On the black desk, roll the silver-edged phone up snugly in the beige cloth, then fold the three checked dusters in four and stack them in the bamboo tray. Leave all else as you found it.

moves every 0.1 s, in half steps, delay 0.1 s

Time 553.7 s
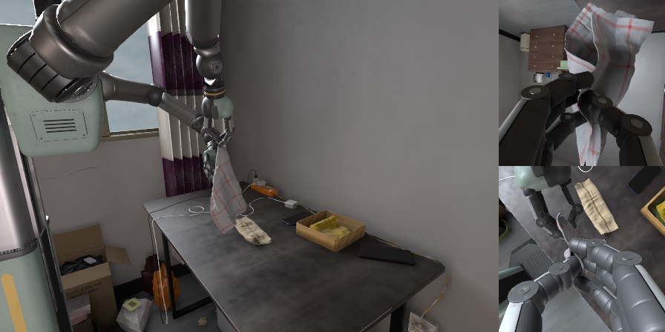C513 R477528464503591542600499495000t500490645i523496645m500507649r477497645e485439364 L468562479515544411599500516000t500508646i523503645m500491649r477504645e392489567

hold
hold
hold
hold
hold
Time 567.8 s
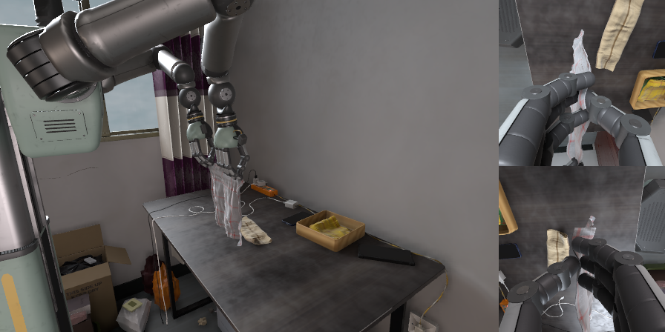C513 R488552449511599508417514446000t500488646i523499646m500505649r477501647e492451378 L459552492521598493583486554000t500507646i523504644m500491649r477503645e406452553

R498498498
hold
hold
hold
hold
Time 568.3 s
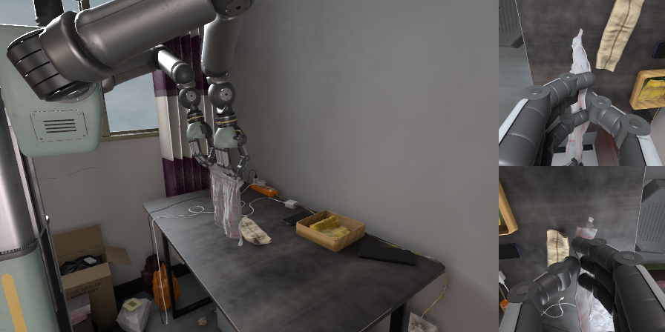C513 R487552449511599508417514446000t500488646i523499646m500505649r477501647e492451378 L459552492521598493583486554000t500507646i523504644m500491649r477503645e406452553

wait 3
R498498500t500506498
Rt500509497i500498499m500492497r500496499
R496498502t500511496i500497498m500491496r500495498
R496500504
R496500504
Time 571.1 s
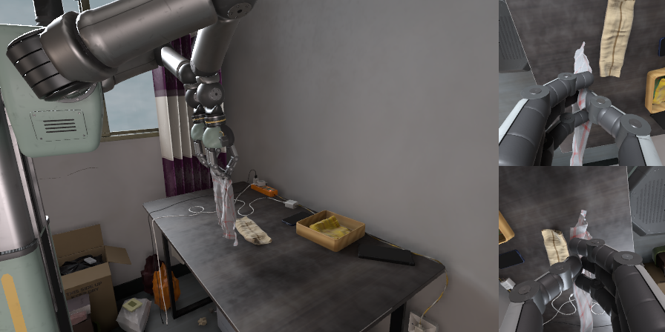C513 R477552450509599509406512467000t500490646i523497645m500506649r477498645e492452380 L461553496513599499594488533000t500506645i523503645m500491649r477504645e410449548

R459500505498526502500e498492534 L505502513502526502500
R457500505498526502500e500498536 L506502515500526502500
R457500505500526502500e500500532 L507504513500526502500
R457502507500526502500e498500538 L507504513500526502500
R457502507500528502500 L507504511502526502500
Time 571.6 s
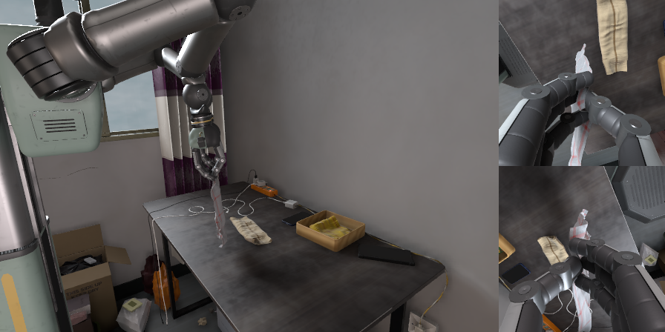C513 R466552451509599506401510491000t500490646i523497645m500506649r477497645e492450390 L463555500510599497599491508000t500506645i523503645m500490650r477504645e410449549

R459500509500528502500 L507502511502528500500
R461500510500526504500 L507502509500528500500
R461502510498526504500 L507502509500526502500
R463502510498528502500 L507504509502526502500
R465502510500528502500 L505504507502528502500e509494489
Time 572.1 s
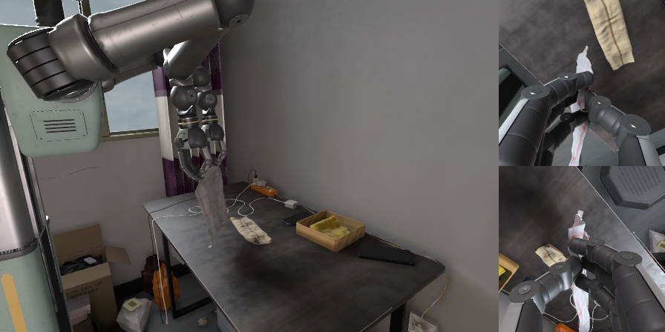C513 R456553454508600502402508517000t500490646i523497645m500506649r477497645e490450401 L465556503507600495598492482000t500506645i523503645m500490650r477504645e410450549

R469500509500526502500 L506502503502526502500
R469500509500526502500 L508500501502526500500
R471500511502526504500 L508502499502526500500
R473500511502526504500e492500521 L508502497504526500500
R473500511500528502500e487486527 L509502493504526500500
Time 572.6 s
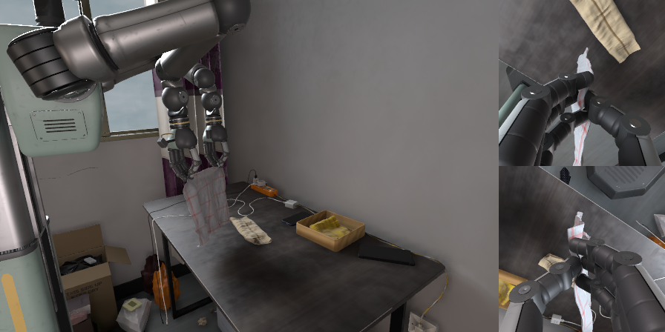C513 R448554458506600501409505541000t500490646i523496645m500506649r477498646e488451409 L468557503504600496591494458000t500506645i523503645m500490650r477504645e413448546

R473500511500528502500e483478526 L511500491504526500500
R473500511502526504500e486486521 L511500489504526502500
R475500511502526504500e492500517 L512502487502526502500
R477498511502526504500e494508517 L514502485502526500500
R477500511500526502500e498508518 L512502483504524500500
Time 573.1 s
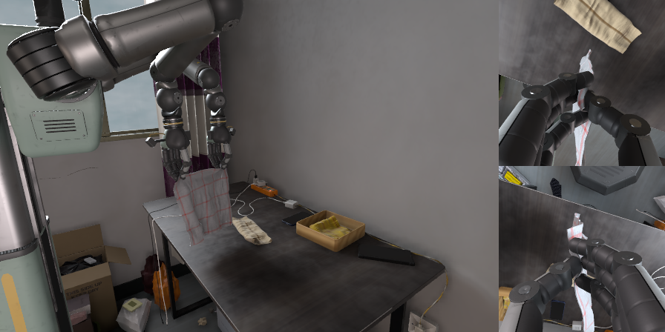C513 R441554461503600500422502563000t500490646i523496645m500506649r477498646e485449415 L471558500502600497577497437000t500506645i523503645m500490650r477504645e418447540

R479500512500524502500 L512500483504522500500
R481498512502522502500 L510500485502522500500
R483498510502518502500 L510500485502520500500
R485500508500516502500 L508500485502518500500
R487500507500514502500 L508498487502514500500
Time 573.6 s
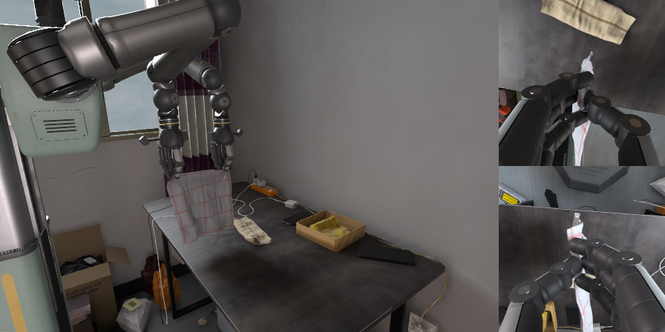C513 R437554465501600500436501577000t500490646i523496645m500506649r477498646e483451420 L474558496500600499563499422000t500506645i523503645m500490650r477504645e422446534

R489498507502514502500 L507498489500512500500
R491498505502512502500 L505498491500510498500
R492500503500508500500 L505500491502508498500
R494500503500506500500 L503498492502506500500
R494498501 L500498496500504500500
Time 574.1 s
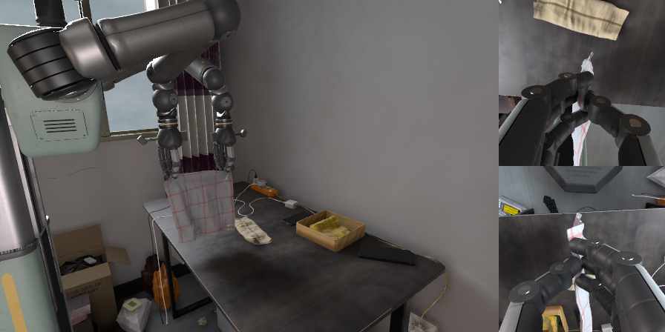C513 R435554466500600500444500583000t500490646i523496645m500506649r477499646e483452422 L476558494500600500556500417000t500506645i523503645m500490650r477504645e424446531

L500498498
hold
hold
hold
hold
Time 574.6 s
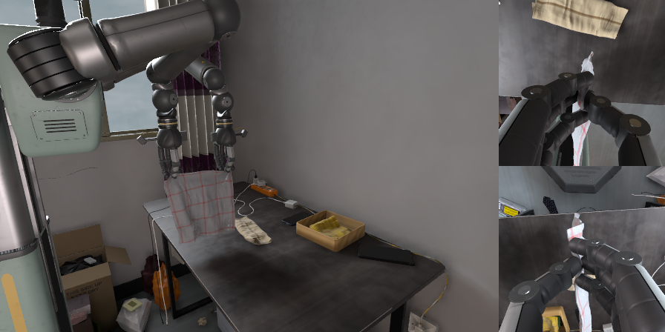C513 R435554466500600500445500583000t500490646i523496645m500506649r477499646e483452422 L476558494500600500555500416000t500506645i523503645m500490650r477504645e424446531

hold
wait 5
R498500500 L498500498
R498502500 L498504498
R498506502 L496508498
R498510502500502500500 L494510497
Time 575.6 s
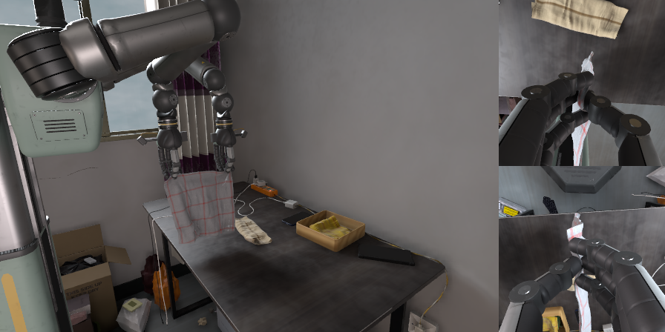C513 R435555467500600500445500583000t500490646i523496645m500506649r477499646e483452422 L476560493500600500555500416000t500506645i523503645m500490650r477504645e424447531

R496514502 L492512497
R496516502 L494516499
R496514502 L494516499
R498512502 L496512502
R498508502 L496508502
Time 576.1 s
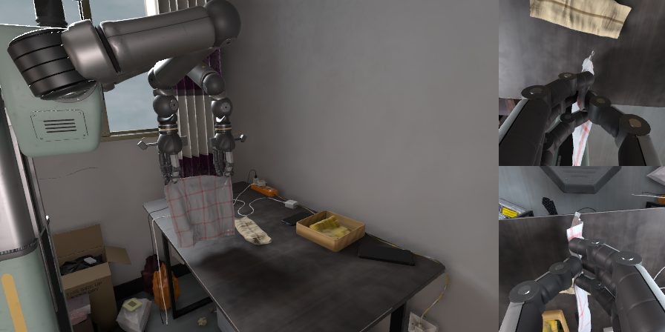C513 R435559468500600500445500584000t500491645i523496645m500506649r477498646e483455424 L475563494500600500555500417000t500506645i523503645m500490650r477504645e425449532

R498506500 L496504502
R496502500 L496502500
hold
R498498498
hold
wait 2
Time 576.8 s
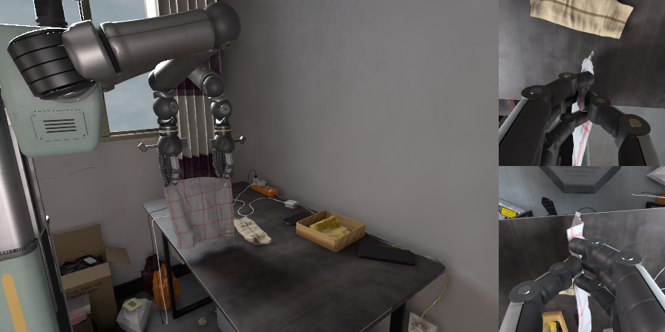C513 R434560468500600500445500584000t500491645i523496645m500506649r477498646e483456425 L474564494500600500555500417000t500506645i523503645m500490650r477504645e425450532

hold
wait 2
R498502500 L498500500
R496504502 L496504500
R496506502 L496508502
R494510503 L494510503
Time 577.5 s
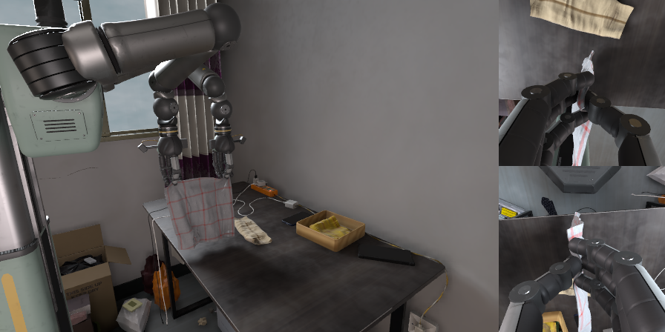C513 R434561468500600500445500584000t500491645i523496645m500506649r477498646e483457425 L474565494500600500555500417000t500506645i523503645m500490650r477504645e425450532

R491512505 L491512505
R491514507 L491514507
R489516509502500500500 L491514509
R487518513 L489516511
R486518517 L486518515
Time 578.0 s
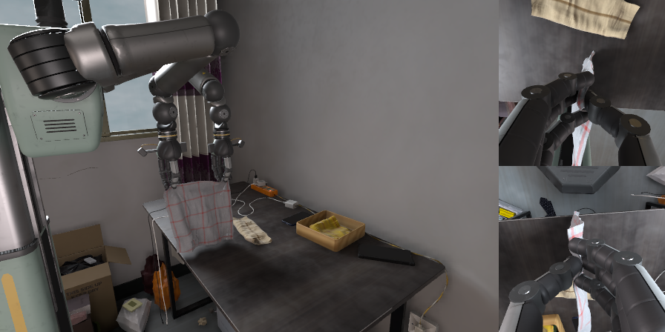C513 R432565470500600500445500584000t500491645i523496645m500506649r477498646e481460429 L472569496500600500555500416000t500506645i523503645m500490650r477504645e425453534

R484518518 L484518518e493526523
R481518522 L483518522e491528527
R479518526 L481518524502500500500
R479520526e485514526 L481520524
R481520522504500502500e488516519 L481520522502500500500
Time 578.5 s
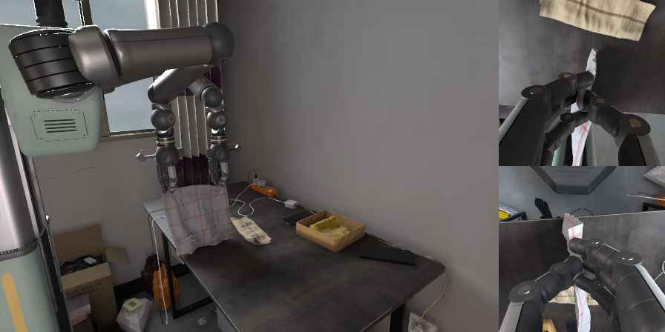C513 R428571477500600500445500584000t500491645i523496645m500506649r477498645e477465437 L468575502500600501555500417000t500506645i523503645m500490650r477504645e422457540

R481520522e490518517 L483522522504500502500
R481522522504498502500e488520519 L483522522e494526515
R483522524 L483520524e489536525
R481522526504500500500 L483520526504500500500e490526521
R481520524 L483520524e495518511
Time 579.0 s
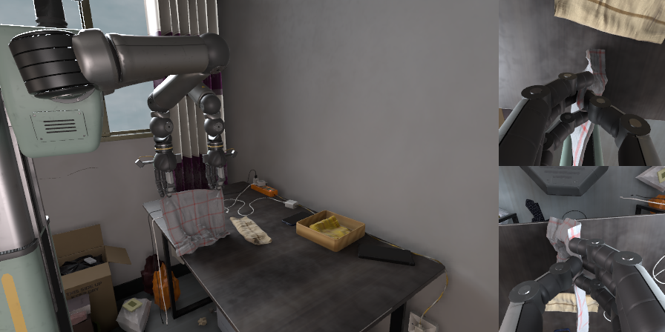C513 R423577484498600503445497583000t500491645i523496645m500506649r477498645e473470442 L463581509498600502555503417000t500506645i523503645m500490650r477504645e420463545

R481520522504500502500 L481520522504500502500e492524515
R483520522 L483520522504500502500e490534519
R481522522504500502500 L485520524504500502500e490530517
R481522524504500502500 L483522524e493520511
R481520524504500502500e493536509 L483522522504500500500e495514507
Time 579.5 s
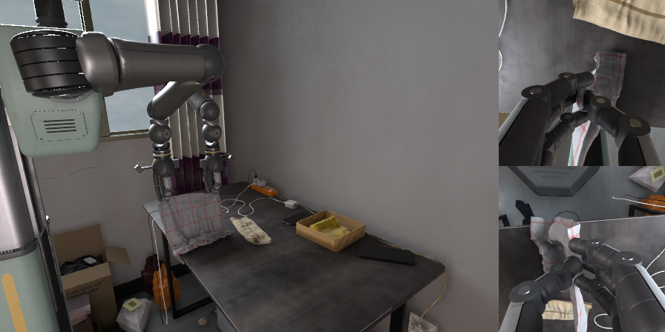C513 R418584492496600506445493583000t500491645i523496645m500506649r477498645e469475447 L458588517496600505555507417000t500506645i523503645m500490650r477504645e417469550

R481522522504500502500e496550504 L481522524e491524511
R481522522504500502500e493544505 L483520522504500502500e484532520
R484520520504500500500e491542505 L484518520504500502500e484536518
R484518520504500500500e494544503 L483518522e486536519
R486516519e494540501 L486516519504500500500e488526515
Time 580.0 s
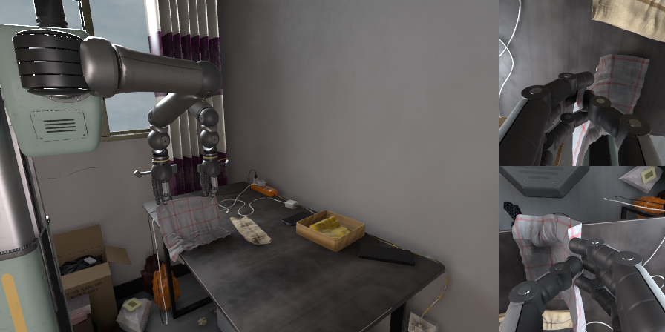C513 R414590498495600508445490583000t500491645i523496645m500506649r477498645e467488449 L454593523495600508555510417000t500506645i523503645m500490650r477504645e412477554

R488512515502502502500e494530501 L488512515
R488510513504500502500e494526501 L491510511502500500500
R491510509e494528499 L491510511502500502500
R491508507502500500500 L493508509
R493506505 L493506507
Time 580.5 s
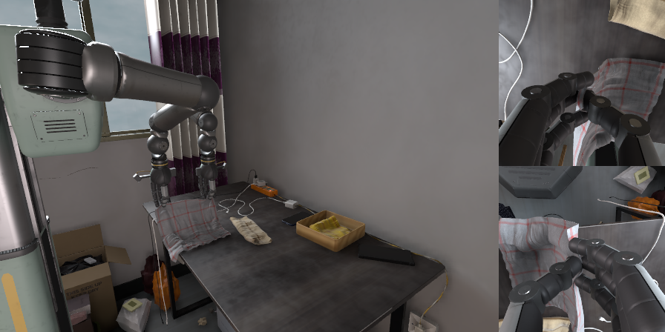C513 R411593502493599510445488583000t500491645i523496645m500506649r477498645e465495449 L451597528493599510555512417000t500506645i523503645m500490650r477504645e411479556

R494504503 L493504505
R496502502 L496500504e493512505
L498500502502500500500e496516504
R498500498 Le500510500
hold
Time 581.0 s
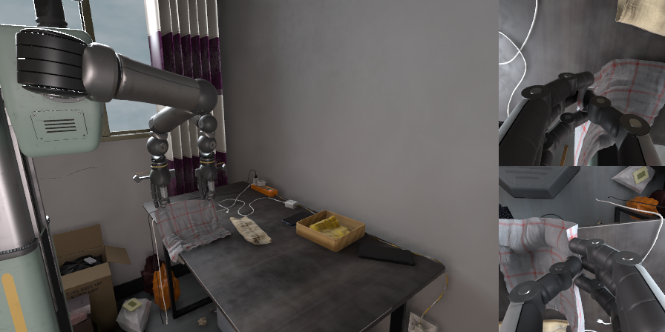C513 R410595504493599510445488583000t500491645i523496645m500506649r477498645e464496450 L450598529493599510555512417000t500506645i523503645m500490650r477504645e409482557

hold
hold
R498502496502500500500 L498502496
R498508496 L498508496
R501512494502502502500 L498514496502500500500
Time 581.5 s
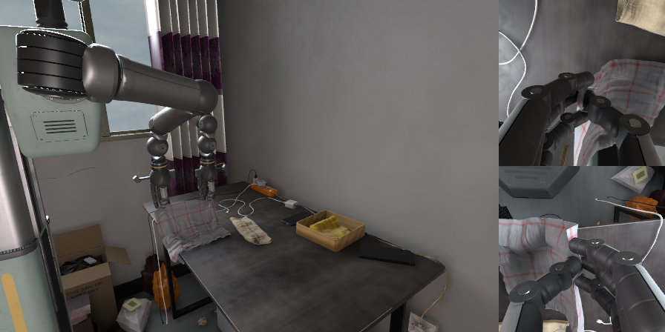C513 R410596504493599511445487583000t500491645i523496645m500506649r477498645e464496450 L450599529493599511555513417000t500506645i523503645m500490650r477504645e409482557

R503516492 L498518496
R505520489504500502500 L503520490504500502500
R508522485 L508522485
R513518475504500502500 L510516479504500502500
R515512472 L513510475
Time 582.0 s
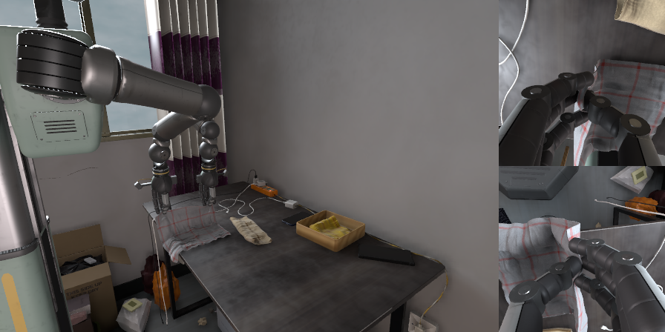C513 R412601500491599513446484583000t500491645i523496645m500506649r477498645e468500445 L451605526491599513554516417000t500506645i523503645m500490650r477504645e414486552

R516506470504500502500 L515506474504500500500
R516506470504500502500e525498473 L513504473504500502500
R518508470504500502500 L515504474504500502500
R517508472504500502500 L515504472504500500500
R518510470504500502500 L515508474504500502500
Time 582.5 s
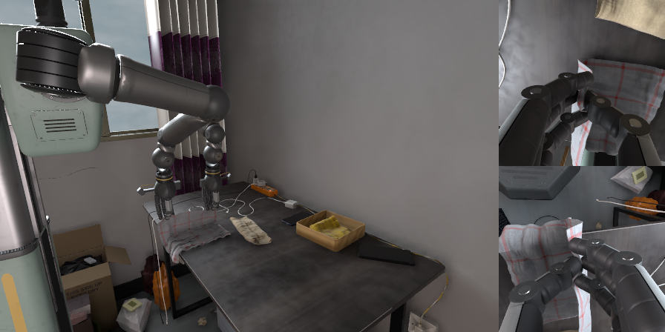C513 R417604492489598517446480582000t500491645i523496645m500506649r477498645e475501438 L456607519489598516554519418000t500506645i523503645m500490650r477504645e421489545

R518510470506500503500 L515508474506500503500
R515512472506500503500 L515510472506500503500
R515514472506500503500 L515510472506500503500
R515514472506500503500 L513512475506500503500
R515514474506500503500 L513512475506500503500
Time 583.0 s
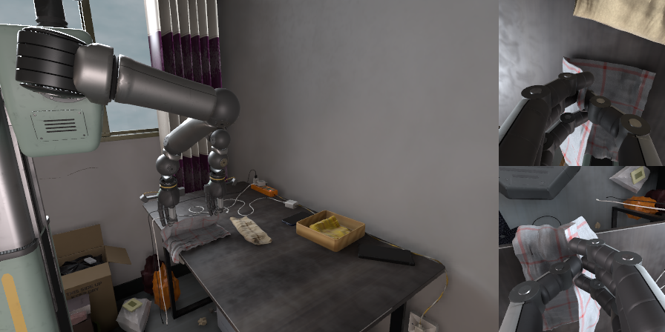C513 R422607486486597521447475581000t500491645i523496645m500506649r477498645e481504427 L460610513487597521553525419000t500506645i523503645m500490650r477504645e428493535

R515516476506500505500 L513514475506500503500
R515518474 L513514475504500502500
R515520474504500502500e516506466 L511516475504500502500
R513520477506500503500 L511516477506500503500
R513520477506500503500 L511518477506500503500
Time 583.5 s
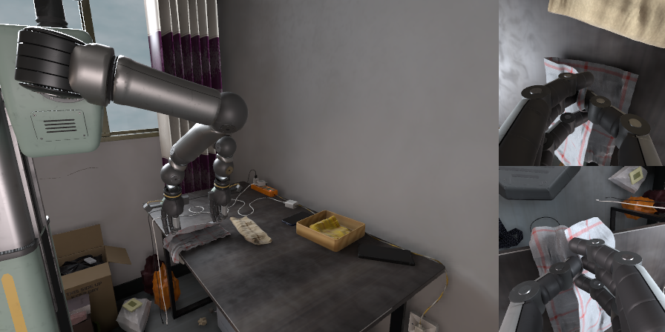C513 R426613479483595525447470580000t500491645i523496645m500506649r477497645e486506417 L464614507484595525553530420000t500506645i523503645m500490650r477504645e433498524

R511520477504500502500 L511518477504500502500
R511522477504500502500 L512518479504500502500
R510524479 L510518479
R510524481502500502500 L510518479502500500500
R510524483502500502500 L510520481502500500500
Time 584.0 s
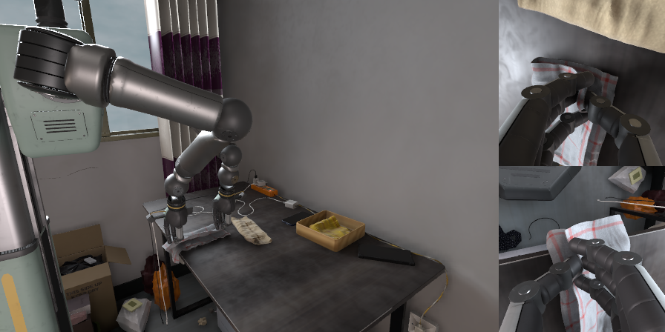C513 R429619473481594528448466579000t500491645i523496645m500506649r477497645e488510409 L468620501482594528552533421000t500506645i523503645m500490650r477504645e436504513

R508520487 L508518485
R505516491 L505512489
R503512492 L501508492
R500510496 L500506498
R500504498
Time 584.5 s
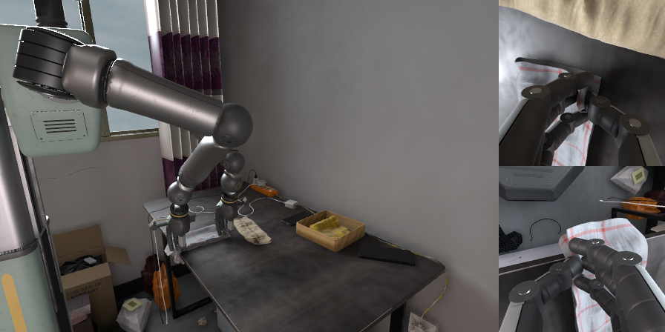C513 R431624471481594529448466578000t500491645i523496645m500506649r477497645e488513406 L470623499481594528552534422000t500506645i523503645m500490650r477504645e437507507

Re499508492 L498500500
hold
hold
L498498500
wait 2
R498500502
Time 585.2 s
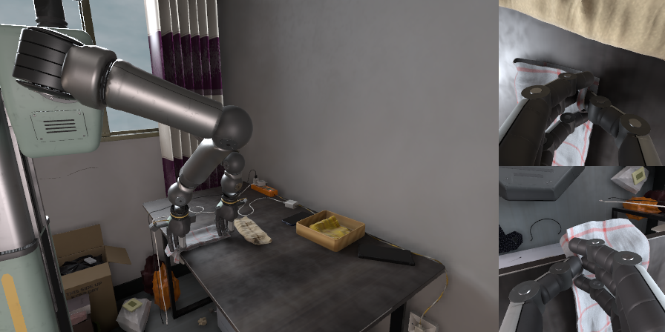C513 R431624471481594528448466578000t500491645i523496645m500506649r477497645e488514405 L470624498481594528552534422000t500506645i523503645m500490650r477504645e437507507

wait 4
R498496502 L496496502
R498494502 L496494504
R496492504502500498500 L493492505
R495492506 L491494507
R493494507 L491496509
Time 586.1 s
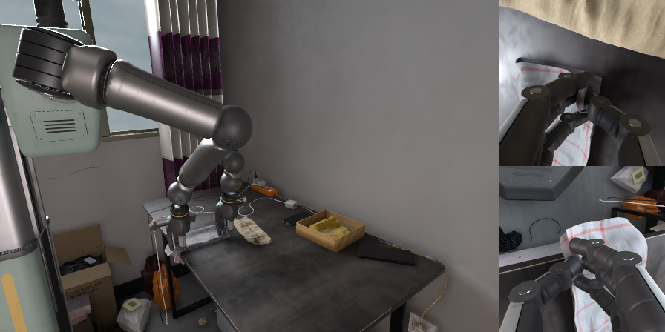C513 R431623472481594529448465578000t500491645i523496645m500506649r477497645e488513405 L469623499482594528552534422000t500506645i523503645m500490650r477504645e436506509

R493500507 L491500509500500502500
R495504506 L493502507
L496504504
R498502500
hold
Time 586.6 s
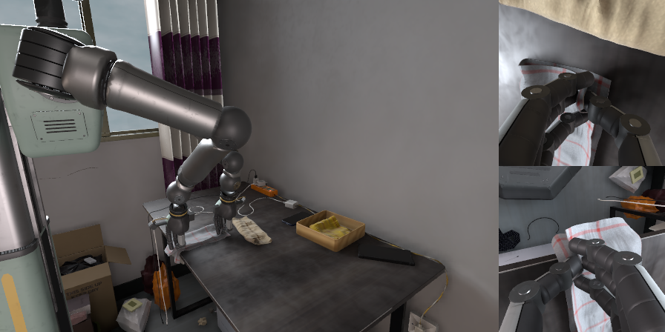C513 R430623473481594529448465578000t500491645i523496645m500506649r477497645e487514406 L468624501481594528552534422000t500506645i523503645m500490650r477504645e436507510

hold
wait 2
R498498500t500508496m500491496 L498496500t500492496m500512495
R498496500t500500498i500509502m500499498r500509502 L498496498t500501498i500491501m500504497r500491501
R500494500t500486500i500522503m500515499r500521503 L498496498t500517500i500479502m500488498r500476502
R500496498t500476500i500533502m500525499r500532502 L498494498t500526500i500468501m500483497r500472501
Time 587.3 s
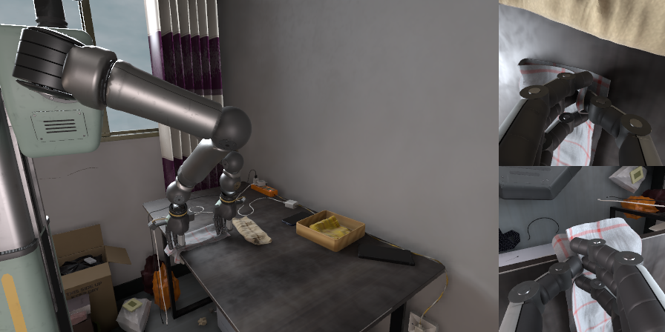C513 R430623473481594529448465578002t500489645i523504646m500508648r477504647e487514406 L468623501481594528552534422001t500508645i523496646m500489648r477496646e436507510

R498496498t500476500i500525500m500521498r500525500 L500494498t500527500i500475500m500483498r500471500
R498496498i500519499m500517498r500518499 L500494498t500518500i500481500m500484499
R500494498m500509499r500510499
Rm500505500 L498494498r500495500
R498494500t500499500 L498494498
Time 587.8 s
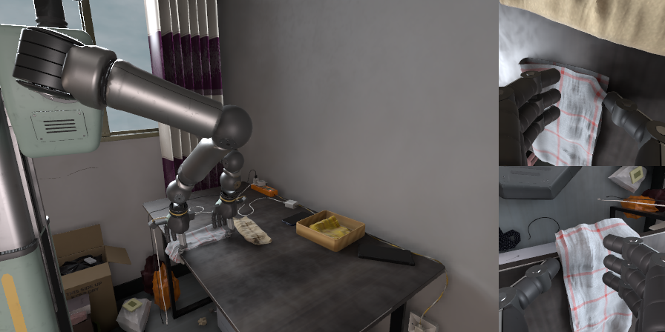C513 R431622472481594529448465578049t500466645i523532646m500532647r477531647e488513405 L468622500481594528552534422048t500534645i523468647m500468647r477468646e436506510

R498494500 L498494498
R498494498r500501500 L498494498
R498494498 L500494498
L500494498
R500494500 L498494498
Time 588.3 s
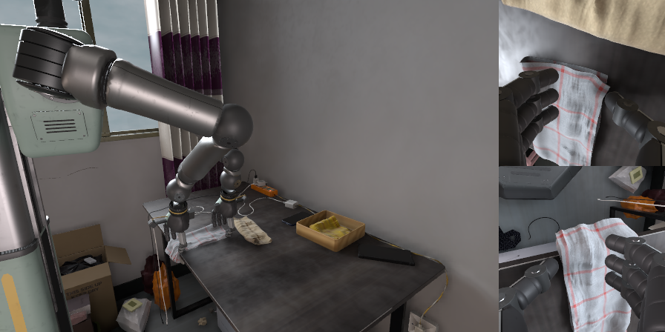C513 R431621472481594529448465578049t500465645i523533646m500533647r477533647e488513405 L469621500481594528552534422049t500534645i523467647m500467646r477467646e437505510

R500494498 L498494498
R500494498 L498492498
R500490498 L500490496
R500486496e504486502 L500486498
R500482496 L500480496
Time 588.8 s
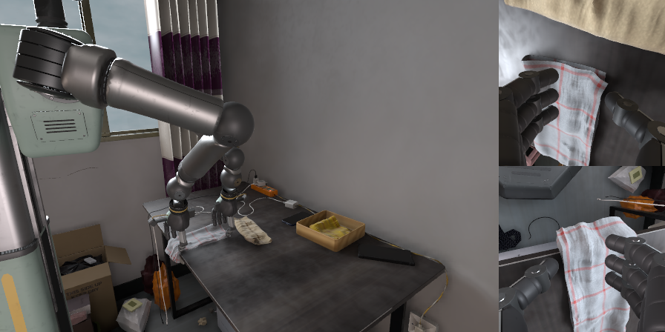C513 R431619472481594529448465578049t500465645i523533646m500533647r477533647e489511405 L469619499481594528552534422049t500534645i523467647m500467646r477467646e437504510

R500476496 L500476496
R500472496 L498472496
R500468496 L498468496
R500466498 L500464498
R498468498 L500466500
